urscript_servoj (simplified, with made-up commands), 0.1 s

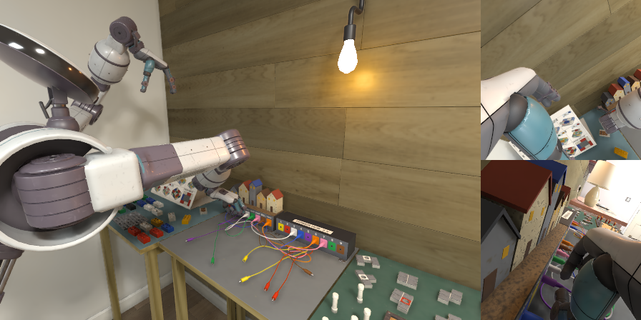R joints 118 0 -122 77 -107 107 -14, 778 8 34, 25 -25 -93, 5 -96 27, 6, tips 24 39 133, 26 78 136, 8 54 92. L joints 139 54 -55 111 92 -115 55, 544 251 647, 0 0 -100, -100 0 0, 119, tips 21 14 152, 30 -130 154, 6 -130 154. Torso joints 463. Base. Camera -18 -770 570, 71 67 -22, 69 -73 -2
right: servoj([2.0583, 0.0031, -2.1345, 1.3366, -1.8658, 1.8604, -0.2440])
right: rq_move(241)
right: set_thumb([0.024, 0.039, 0.133])
right: set_index([0.026, 0.078, 0.136])
right: set_middle([0.008, 0.054, 0.092])
left: servoj([2.4329, 0.9370, -0.9678, 1.9334, 1.5986, -2.0116, 0.9638])
left: rq_move(0)
left: set_thumb([0.021, 0.014, 0.152])
left: set_index([0.030, -0.130, 0.154])
left: set_middle([0.006, -0.130, 0.154])
set_torso([0.463])
set_base([0.000, 0.000, 0.0000])

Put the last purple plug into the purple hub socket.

right: servoj([2.0706, 0.0133, -2.1217, 1.3830, -1.8457, 1.8875, -0.2064])
right: rq_move(239)
right: set_middle([0.009, 0.054, 0.092])
